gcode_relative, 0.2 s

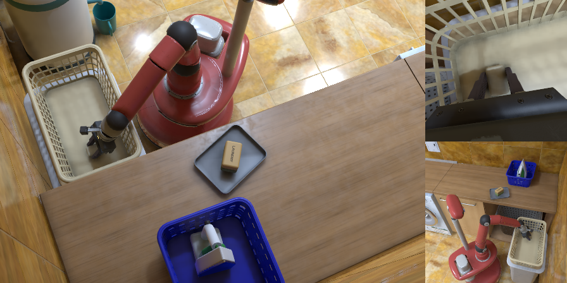R 537 -168 637, 35 -35 -87, -71 -71 0, 41. Camera 1032 299 2496, -35 -4 -94, -36 93 10

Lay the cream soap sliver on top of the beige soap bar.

G91 G1 X-0.1 Y1.0 Z18.2 A-0.4 B-0.3 C0.0 S27.9
